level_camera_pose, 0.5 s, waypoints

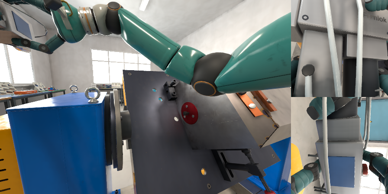R -305 -128 246, -94 22 -26, -20 -97 -10, 61, tips 0 -30 146, 12 39 149, -12 56 147. L -300 -104 159, 3 82 58, 85 -32 41, 71, tips 0 51 144, 12 -39 146, -12 -36 145. Base. Head -20 8. Camera 1084, 0 14 99, 100 0 0
R424468312406522474480403490061t500500500i500500500m500500500 L425474290503582558585468541071t500500500i500500500m500500500 B500500500 E500500

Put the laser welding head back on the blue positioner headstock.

R424468311406522474480403489046t500512497i500483498 L425472289502582557586470541056t500472497i500523496m500521497 B517496500
